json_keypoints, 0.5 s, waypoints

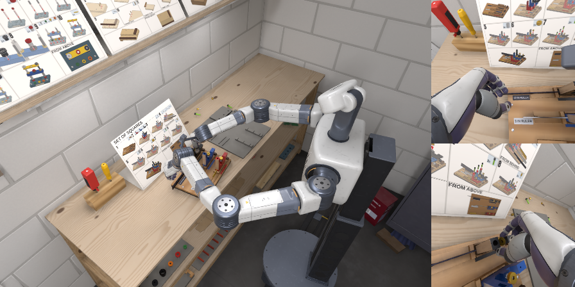R 697 -60 92, 0 0 -100, 67 -75 0, 10, tips 15 29 124, 16 63 125, 7 44 69, -9 40 61, -21 39 55. L 690 154 147, -13 -40 -91, -94 -25 24, 18, tips 15 -31 124, 21 -64 125, 4 -63 125, -12 -64 122, -27 -66 110. Base. Camera 172 970 1253, 26 -67 -70, -93 -36 -1
{"right": {"points": [697.0, -60.2, 212.4, 687.4, -49.3, 92.4, 707.1, -71.4, 92.5], "thumb": [14.7, 29.1, 124.2], "index": [15.7, 63.3, 125.1], "middle": [6.6, 44.2, 68.9], "ring": [-9.5, 39.9, 60.7], "little": [-21.4, 39.3, 55.4]}, "left": {"points": [706.0, 202.1, 256.2, 672.6, 149.4, 151.9, 708.2, 158.9, 142.7], "thumb": [14.8, -30.6, 124.2], "index": [20.8, -63.6, 125.4], "middle": [3.6, -63.4, 125.1], "ring": [-12.2, -63.6, 121.9], "little": [-27.2, -65.8, 109.7]}, "base": [0.0, 0.0, 0.000]}

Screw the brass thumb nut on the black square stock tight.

{"right": {"points": [696.7, -61.9, 211.2, 680.0, -66.7, 91.2, 712.2, -57.1, 91.1], "thumb": [14.8, 27.0, 124.2], "index": [14.7, 67.3, 125.1], "middle": [6.6, 43.2, 72.3], "ring": [-9.5, 40.9, 64.1], "little": [-21.6, 39.3, 58.4]}, "left": {"points": [705.7, 200.8, 256.5, 672.2, 148.2, 152.2, 708.1, 157.7, 142.9], "index": [20.8, -64.4, 125.1], "little": [-27.2, -66.0, 109.8]}, "base": [0.0, -0.1, 0.000]}
